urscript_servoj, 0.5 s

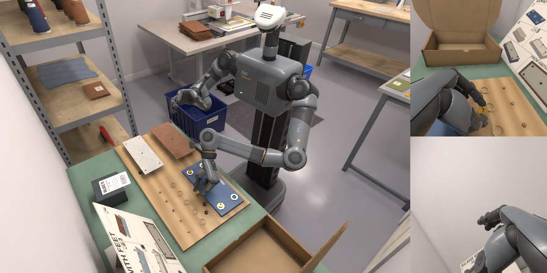R joints 18 37 -34 133 -25 -31 135, 517 -4 359, 40 92 4, 85 -38 37, 96, tips 17 -13 122, 29 106 123, 6 107 125, -18 107 121. L joints 42 35 -54 104 7 -108 158, 630 154 76, 64 -10 -76, -2 -99 11, 4, tips 16 -32 123, 25 -59 125, 6 -45 64, -14 -43 57. Torso joints 634. Base. Camera 997 610 884, -50 -56 -66, -74 67 -1
servoj([0.3218, 0.6412, -0.5930, 2.3191, -0.4416, -0.5463, 2.3562]) # right
rq_move(0) # right
set_thumb([0.017, -0.013, 0.122]) # right
set_index([0.029, 0.106, 0.123]) # right
set_middle([0.006, 0.107, 0.125]) # right
set_ring([-0.018, 0.107, 0.121]) # right
servoj([0.7304, 0.6077, -0.9475, 1.8093, 0.1251, -1.8885, 2.7616]) # left
rq_move(244) # left
set_thumb([0.016, -0.032, 0.123]) # left
set_index([0.025, -0.059, 0.125]) # left
set_middle([0.006, -0.045, 0.064]) # left
set_ring([-0.014, -0.043, 0.057]) # left
set_torso([0.634])
set_base([0.000, 0.000, 0.0000])

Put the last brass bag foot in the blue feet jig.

servoj([0.3195, 0.6393, -0.5938, 2.3194, -0.4450, -0.5466, 2.3561]) # right
servoj([0.3853, 0.9160, -0.8510, 2.2792, 0.0513, -1.8568, 2.7188]) # left
rq_move(255) # left
set_thumb([0.019, -0.044, 0.120]) # left
set_index([0.024, -0.046, 0.120]) # left
set_ring([-0.013, -0.043, 0.057]) # left
set_base([0.000, 0.000, -0.0001])
